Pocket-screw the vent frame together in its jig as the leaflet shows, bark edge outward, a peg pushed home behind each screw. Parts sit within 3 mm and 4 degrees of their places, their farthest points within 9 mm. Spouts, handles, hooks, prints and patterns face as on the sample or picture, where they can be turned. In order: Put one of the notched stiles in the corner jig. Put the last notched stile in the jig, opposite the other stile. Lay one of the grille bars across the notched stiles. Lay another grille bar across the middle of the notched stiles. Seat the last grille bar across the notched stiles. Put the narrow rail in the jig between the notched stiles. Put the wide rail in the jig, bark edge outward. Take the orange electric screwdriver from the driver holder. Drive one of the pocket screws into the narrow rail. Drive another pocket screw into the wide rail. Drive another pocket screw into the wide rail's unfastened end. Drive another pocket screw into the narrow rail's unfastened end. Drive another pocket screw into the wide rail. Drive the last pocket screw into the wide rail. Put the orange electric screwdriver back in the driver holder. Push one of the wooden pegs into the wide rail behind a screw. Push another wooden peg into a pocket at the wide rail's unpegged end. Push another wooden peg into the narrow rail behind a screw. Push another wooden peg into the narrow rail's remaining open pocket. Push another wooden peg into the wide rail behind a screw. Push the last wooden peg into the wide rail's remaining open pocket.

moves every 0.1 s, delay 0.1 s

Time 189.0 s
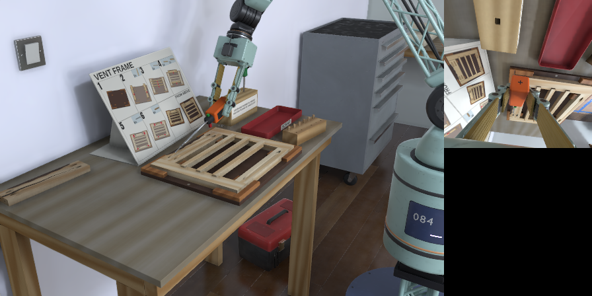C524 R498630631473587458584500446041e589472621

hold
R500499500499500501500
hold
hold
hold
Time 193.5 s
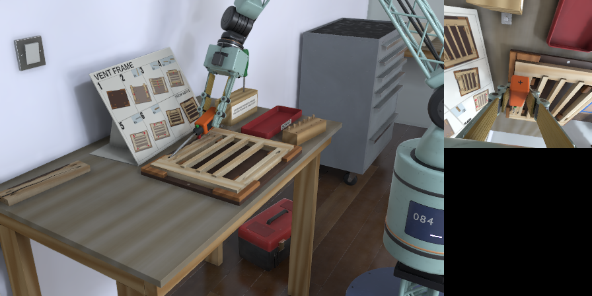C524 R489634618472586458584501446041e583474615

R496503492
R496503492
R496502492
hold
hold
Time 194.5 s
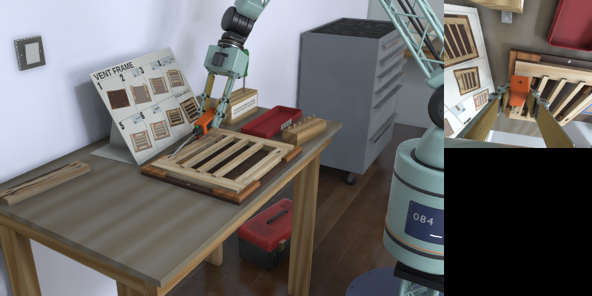C524 R489634617472586458584501446041e583474615

R506496510
R510493516499500500500
R514491522
R516489526500500499500
R516480528504500497500
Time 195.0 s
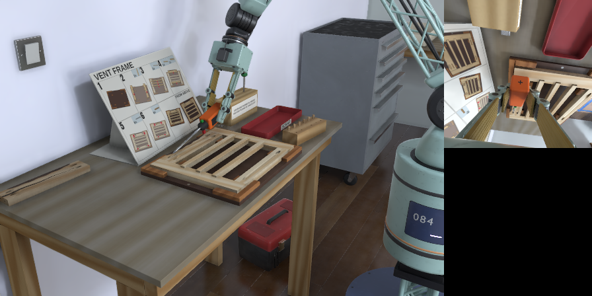C524 R495631626472586457584500446041e588473619

R514469528508499493500
R511460528513499490500
R507458528515499489500
R504456526516500489500
R502457526516500489500
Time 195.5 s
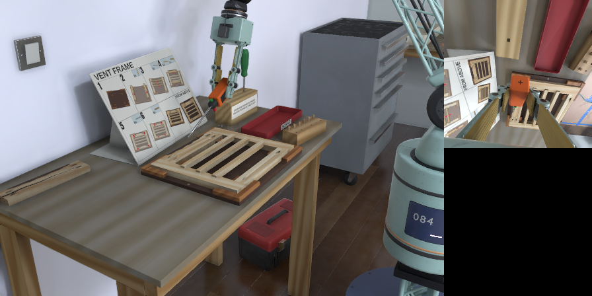C524 R501611642487596476584498446041e597465611

R501458524516500489500
R502459523516500490500
R503458522516500490500
R503458521516499490500
R503459520517499490500
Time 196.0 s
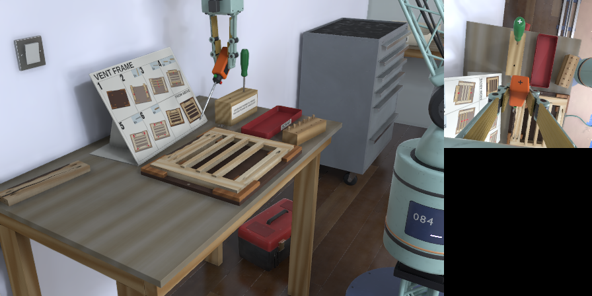C524 R503589654507600504584497446041e597463603

R504460519517500490500
R505462518517500491500
R504465518517500491500
R504469516517500490500
R504474515517500489500
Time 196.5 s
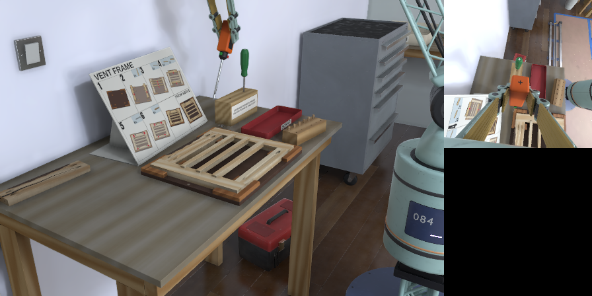C524 R505570664523592533584499445041e593463597

R504480512517500489500
R502485510517500490500
R500495507516500491500
R499503505513499492500
R499510502508499495500
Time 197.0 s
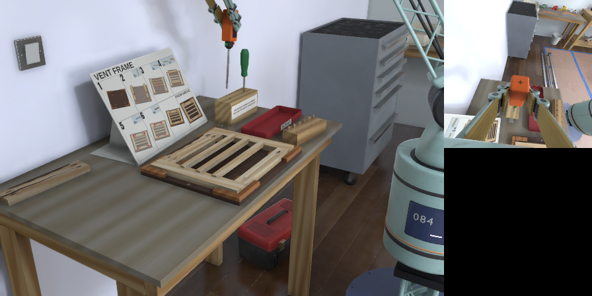C524 R507565669537574556584499445041e584467592

R500514500503500498500
R500515500
R499513499
R500508499
R500503499
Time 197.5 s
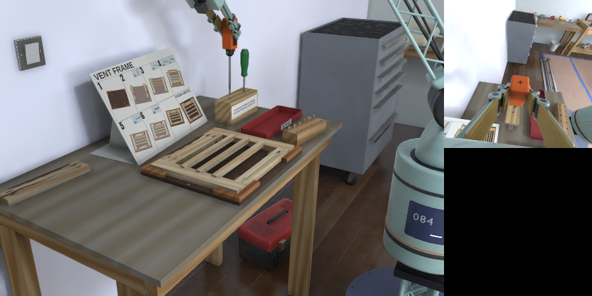C524 R507572669539571558584499445041e581470592

hold
hold
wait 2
R500499500501500500500
hold
hold
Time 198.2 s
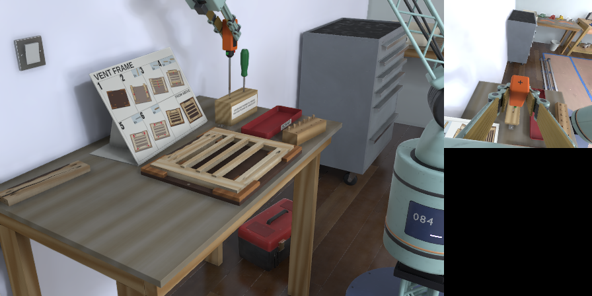C524 R507572669538571558584500445041e581469592

hold
R500502500
R500504500
R500507500
R500508499
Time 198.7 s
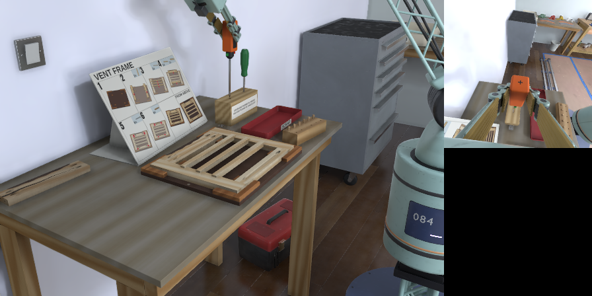C524 R507574669538571559584500445041e580470592

R500509500
R500508500
R500504500
hold
R500499499
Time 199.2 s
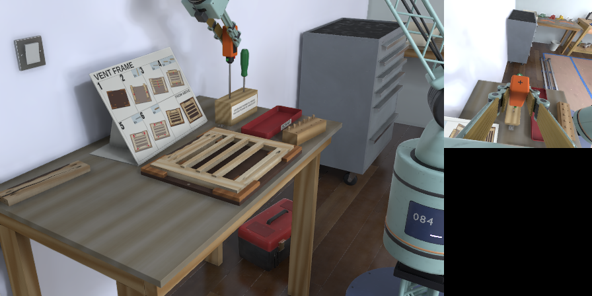C524 R507578669539571559584500445041e579471593

hold
R500501500
R500510500499500500500
R500520501
R500527501
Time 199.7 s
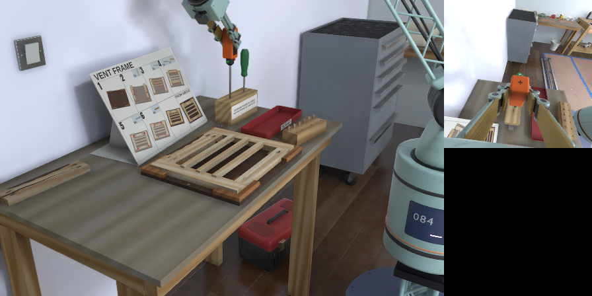C524 R507584670539571559584499445041e577472593

R501527501
R501523501
R500518501
R501513501
R501509500
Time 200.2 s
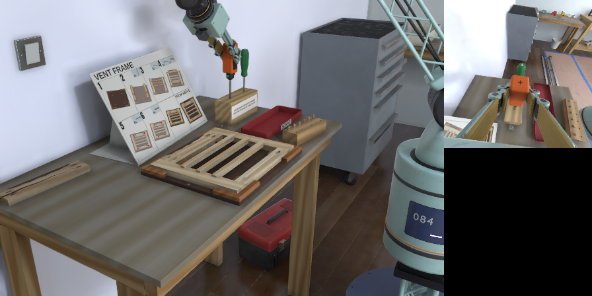C524 R507595670538572558584499445041e574475595

R500504500
hold
hold
hold
R501501500501500500521
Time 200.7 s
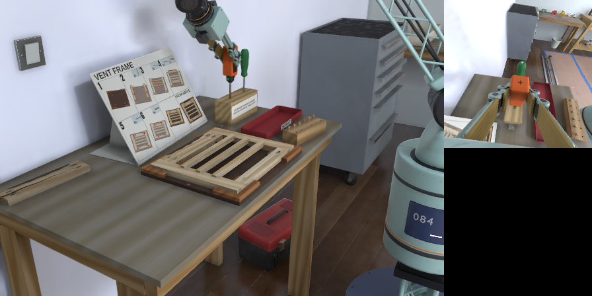C524 R507596670539572558584499445041e573475595

hold
hold
hold
hold
hold
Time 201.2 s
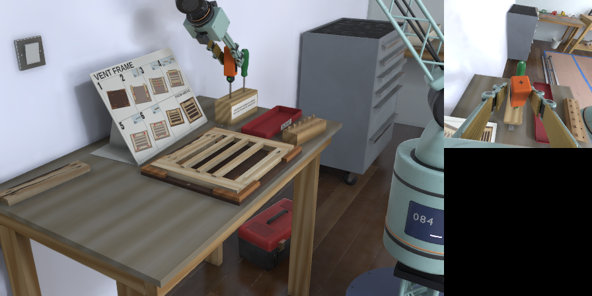C524 R507596670539572558584500445062e573475595

R499499499
R495491492
R490481484
R486473478
R486472475500500500464
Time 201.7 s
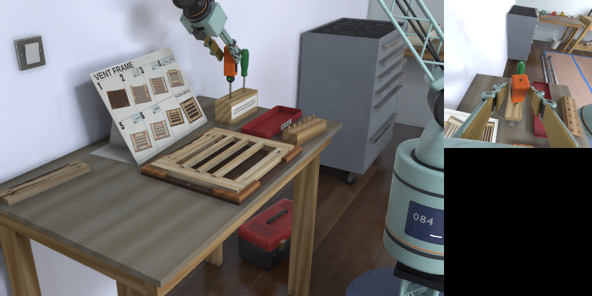C524 R503589664538572558584500445062e573474591

R494478467501501499500
R505489461503501498500
R519505460504502497500
R529517463504504496500
R535526470505506494500
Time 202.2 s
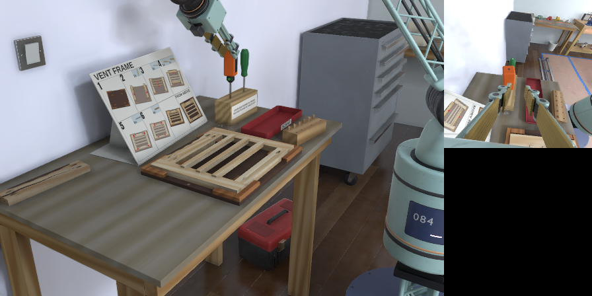C524 R508586645541567562583501444026e576472581

R537529474505507493500
R539531476505508493500
R540531477505508494500
R538532477505508494500
R539532477505508494500
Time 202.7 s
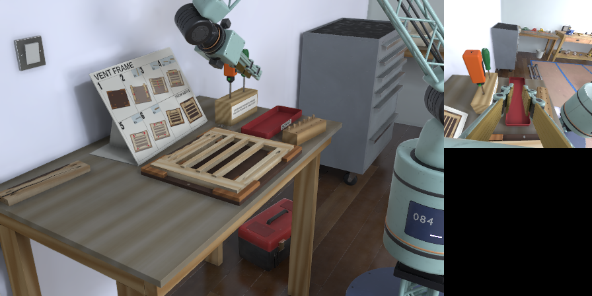C524 R529602632554554564576500435026e569476574

R538533477504508494500
R537534478503508495500
R536535480503507496500
R535536481502506496500
R528535484501505497500
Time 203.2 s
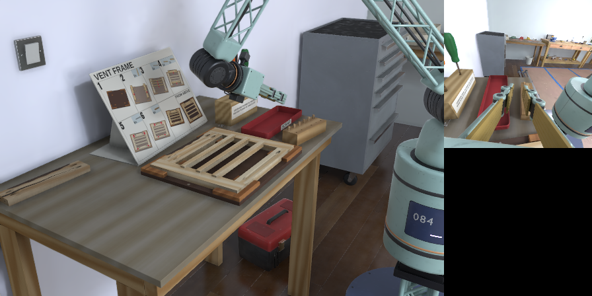C524 R548621620564543563570501428026e558485568

R520532489500504498500
R511526494
R504520499
R500512501
R500505501
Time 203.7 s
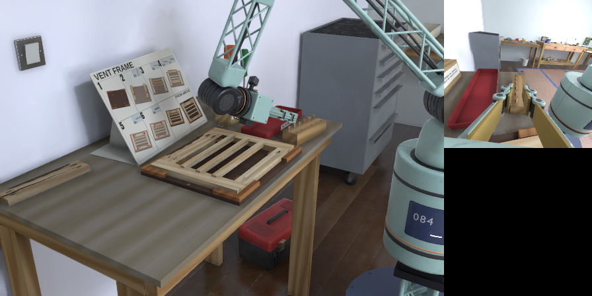C524 R554633617567541561567500426026e550493567

R500501500
hold
hold
hold
hold
R500505499
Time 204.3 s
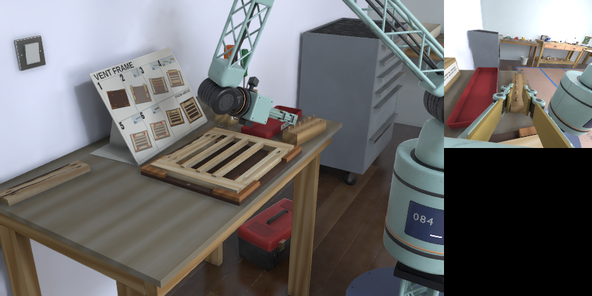C524 R554633617567542561567499426026e550492567

R499510499
R499513499
R500511500
R500507500
R500503500
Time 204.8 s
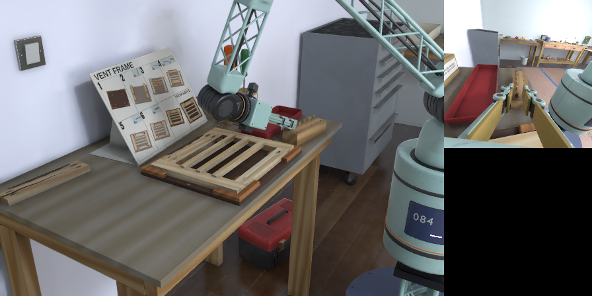C524 R554639617568542561567499426026e547496567

R500501500
R500500500500500500474
hold
hold
hold
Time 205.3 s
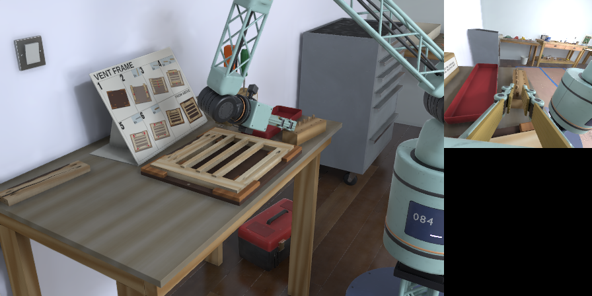C524 R553639617567542561567499426008e546497567

hold
hold
hold
hold
R500487500
R500473500
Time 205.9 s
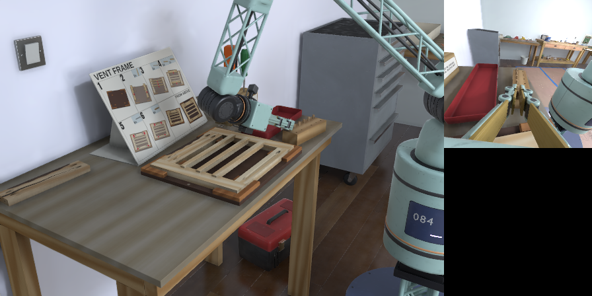C524 R553639617568542561567499426007e548495567

R499465500499500501500
R495464499498500502500
R485467496494499505500
R474473492490497509500
R468482491487497511500
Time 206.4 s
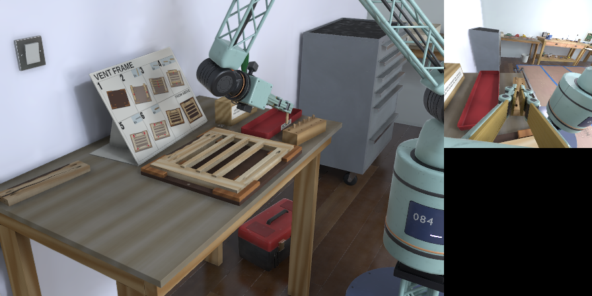C524 R549621615563551558568498427007e565479568

R466489490486496512500
R464497491486496512500
R463502490485496513500
R461507490485497513500
R461509489485497514500
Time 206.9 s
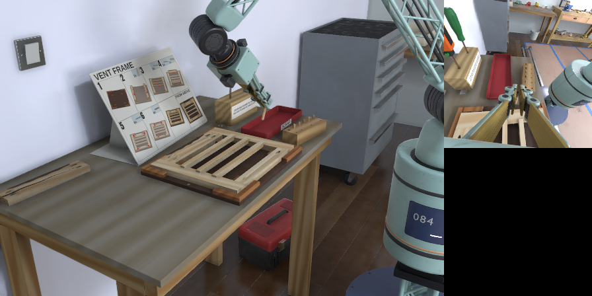C524 R530617610547576545573495432007e576471571

R460511490485497514500
R460511491484496514500
R460510491484496515500
R461509490484497515500
R461510489484497515500
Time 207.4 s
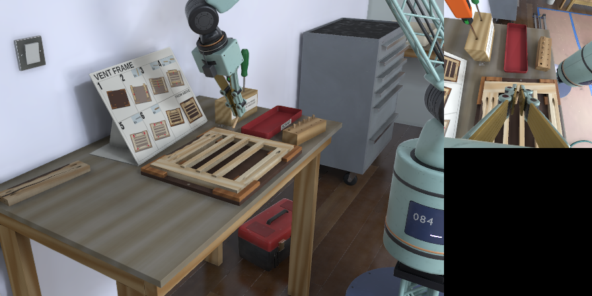C524 R508622605526593525578495438007e579469577

R462511488484497515500
R463513486484497514500
R464515485484497514500
R464519484485497514500
R466520484486497513500
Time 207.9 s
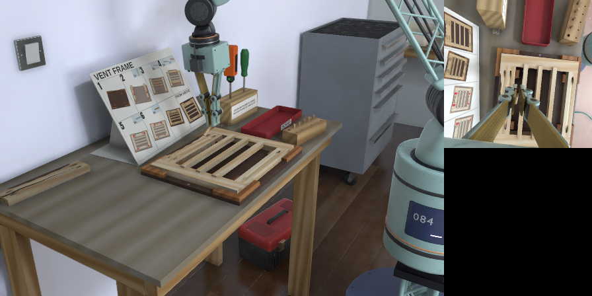C524 R488629597503600499583497444007e576471584

R474520485490498510500
R484518487494500506500
R491514488
R493510490
R496506493
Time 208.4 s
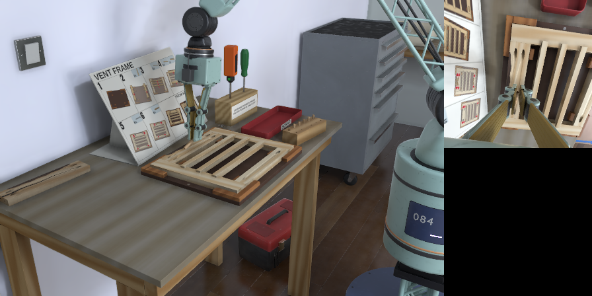C524 R477638590492599487584500446007e571475586

R498503496
hold
hold
hold
hold
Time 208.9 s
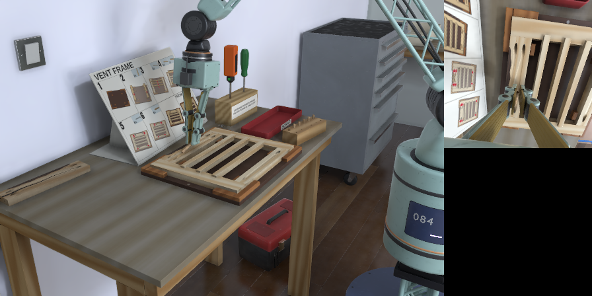C524 R477639589492599487584500445007e570476585

hold
R498502496
R495503492
R493504489
R492504488
R492503489502500499500
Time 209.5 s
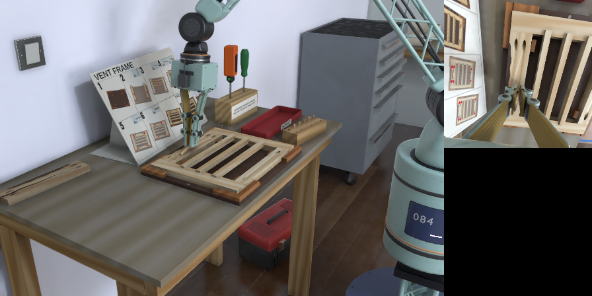C524 R475640585492599487584499445007e568478583

R494502491503500498500
R495502492503500498500
R495503493503500499500
R496503493503500499500
R496503493502500499500
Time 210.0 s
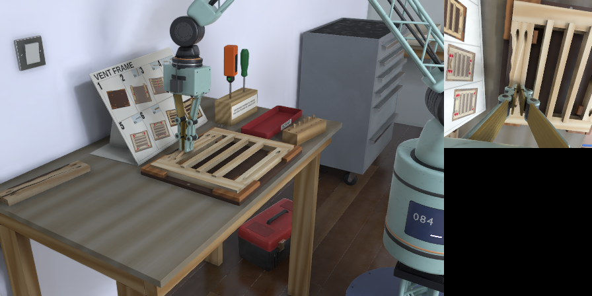C524 R472641580496600492584500446007e564480578

R496503494
R497502496
hold
hold
R498502497
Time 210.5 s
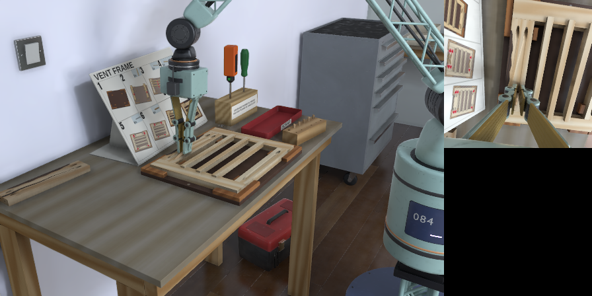C524 R471642579497600494584499445007e563481578

R497502496
hold
hold
R499502498
R500501500499500501510
hold
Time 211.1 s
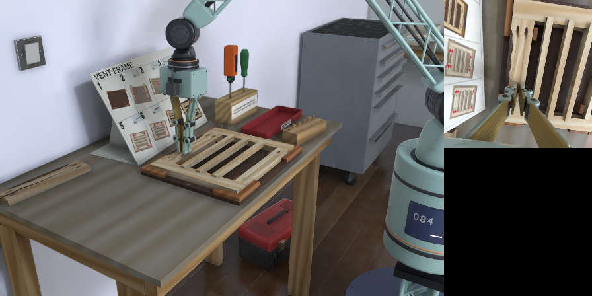C524 R471642579497600494584499445007e563481577

hold
R500500500500500500500
R500497501500500500504
R501487501
R505477504499500500505
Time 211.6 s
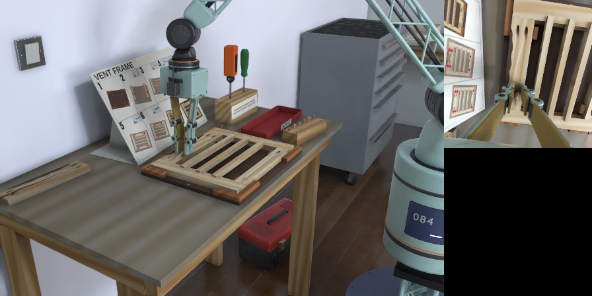C524 R471641579497600494584499446021e564480578

R518477513496498499500
R531485524493497499500
R540490530490496499500
R544492529489496500500
R544494528489496501500
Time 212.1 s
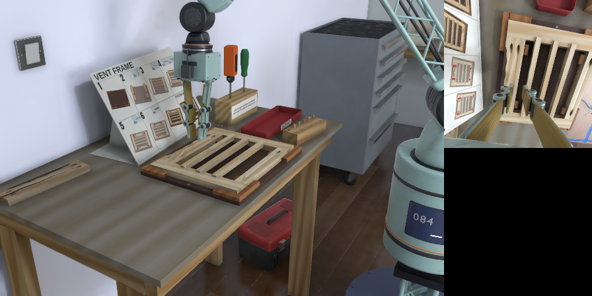C524 R485632589496598483586494450026e578471589

R546494527489496502500
R546494527489496503500
R546494526489496504500
R546494526488496504500
R545495527488495504500
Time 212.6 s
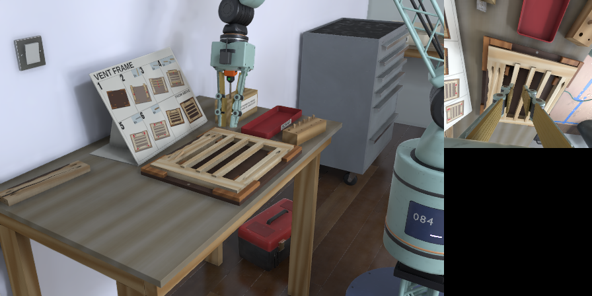C524 R509628603490592463590493457026e594464604

R545497528488495504500
R545498528488494504500
R544501530488493502500
R542503531488492501500
R542504532488491501500
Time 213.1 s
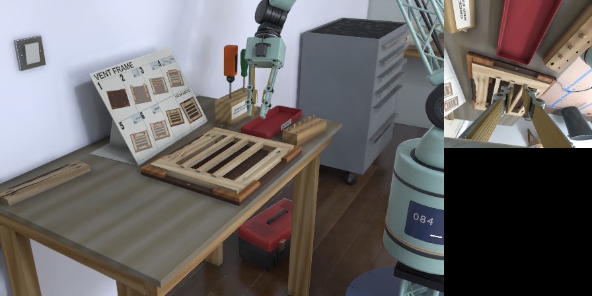C524 R533627619485580442594494468026e603466624

R543503532488490501500
R544503531487490500500
R544502531487491501500
R544501530487492502500
R545500529487492502500
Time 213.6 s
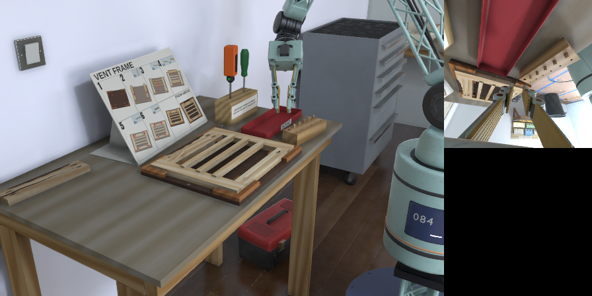C524 R557627635490564424598495483026e607477649

R545501528487492502500
R545501527487493503500
R539505523488495503500
R530509517490496502500
R517514509
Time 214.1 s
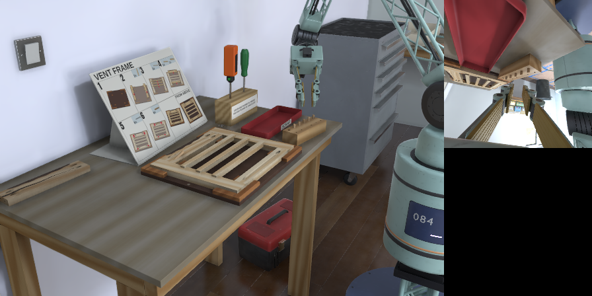C524 R579628649493545411600501492026e614490672

R506517503
R501512500
R500506500500498499500
hold
hold
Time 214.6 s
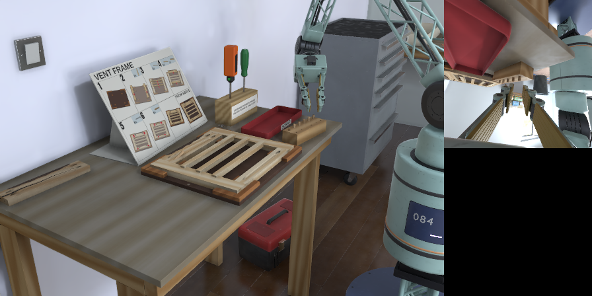C524 R582634650495542409600500495026e612495676

hold
hold
hold
R500505500
R500511500
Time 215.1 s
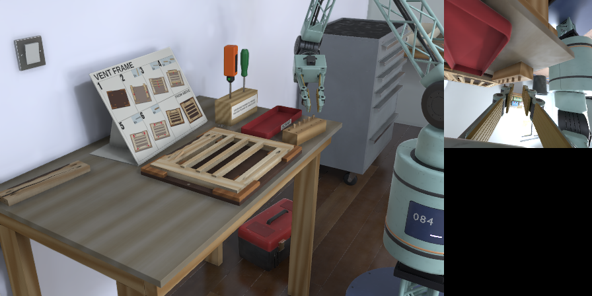C524 R582634650496542409600500495026e612496676

R500513500
R500512500
R500508501
R500504501
hold
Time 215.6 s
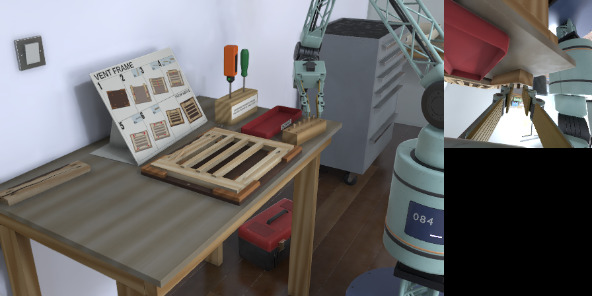C524 R582639650496542409600500495026e610499679

R500500500500500500474
hold
hold
hold
hold
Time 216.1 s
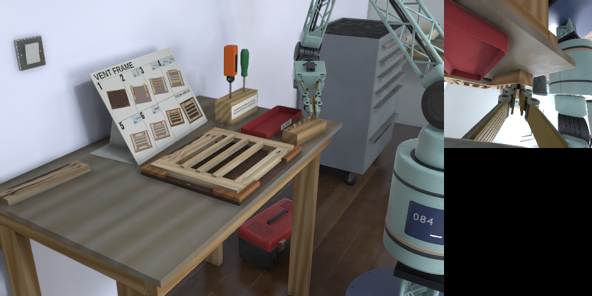C524 R582639650496542409600500495007e610499679

hold
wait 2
R500487500
R499473499
R497466498502500499500
R491468495503500498500
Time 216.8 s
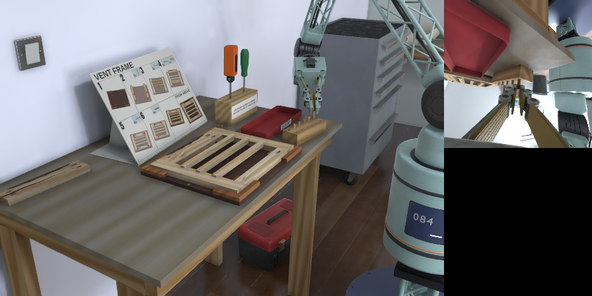C524 R582632650495543410600500495007e613492673

R477477486507501496500
R462487477513503494500
R455493472516504493500
R454494472518505494500
R454495472518507496500
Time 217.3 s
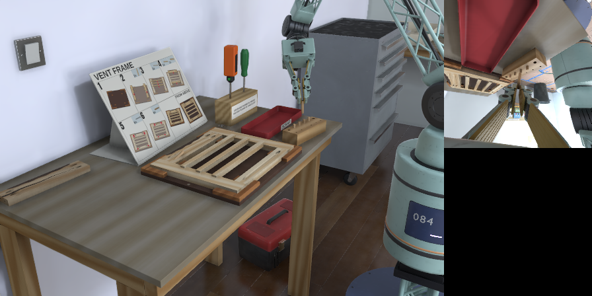C524 R565623640499561421599490491007e607475647

R455494471518508497500
R455494470517509498500
R455494469517508498500
R456497471517508498500
R456499473516507497500
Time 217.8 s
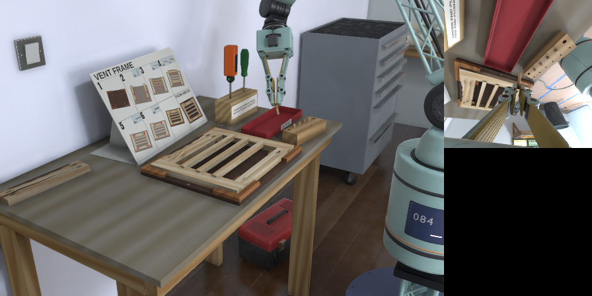C524 R538620623498585447596486474007e605463618

R457503476515506497500
R457508477515506496500
R457512477515505495500
R456514478515505494500
R454515478515505494500
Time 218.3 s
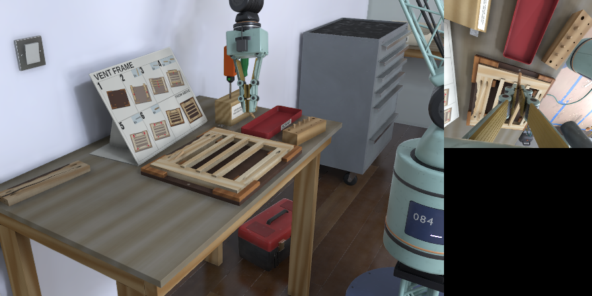C524 R517623611504595470592485463007e592465600

R453515477516505495500
R452515476516505497500
R452514475516504500500
R454514475515504502500
R456514474514505503500
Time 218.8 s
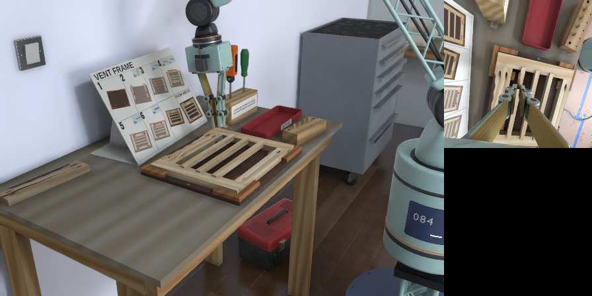C524 R492630599512599498586488451007e571475584

R465514480511504504500
R480514490508502504500
R493512501
R502511508
R505507510
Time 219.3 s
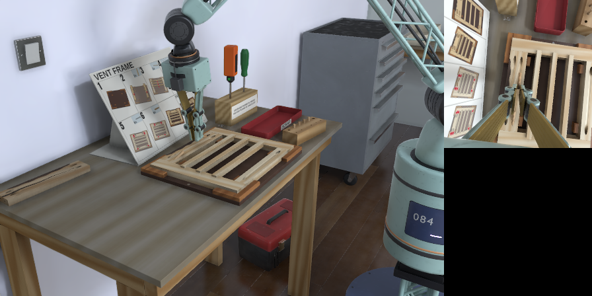C524 R479637592509599513584499446007e564480576

R503503506
R501502501501500500500
hold
hold
hold
